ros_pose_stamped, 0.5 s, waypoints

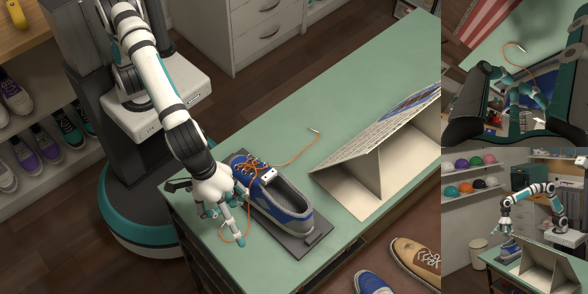R 634 -115 103, 25 13 -96, 4 99 14, 14, tips 0 -15 132, 113 -37 129, 9 12 133, -9 12 132, -113 -36 129. Base. Camera 1087 -420 1114, -48 33 -81, 66 75 -8
pose: {position: {x: 0.6343, y: -0.1154, z: 0.1028}, orientation: {x: 0.031, y: 0.989, z: 0.067, w: 0.125}}
gripper: {position: 0.0141}
thumb: {thumb_x: 0.0000, thumb_y: -0.0149, thumb_z: 0.1325}
index: {index_x: 0.1133, index_y: -0.0369, index_z: 0.1287}
middle: {middle_x: 0.0091, middle_y: 0.0119, middle_z: 0.1328}
ring: {ring_x: -0.0090, ring_y: 0.0122, ring_z: 0.1324}
little: {little_x: -0.1131, little_y: -0.0364, little_z: 0.1291}
base: {forward: 0.0000, left: 0.0000, turn_left: 0.000}

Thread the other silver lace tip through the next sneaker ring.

pose: {position: {x: 0.6438, y: -0.1179, z: 0.0639}, orientation: {x: 0.058, y: 0.997, z: 0.005, w: 0.052}}
gripper: {position: 0.0142}
thumb: {thumb_x: 0.0000, thumb_y: -0.0160, thumb_z: 0.1324}
index: {index_x: 0.1135, index_y: -0.0366, index_z: 0.1285}
middle: {middle_x: 0.0096, middle_y: 0.0130, middle_z: 0.1327}
ring: {ring_x: -0.0091, ring_y: 0.0122, ring_z: 0.1323}
little: {little_x: -0.1125, little_y: -0.0371, little_z: 0.1286}
base: {forward: 0.0000, left: 0.0001, turn_left: 0.000}
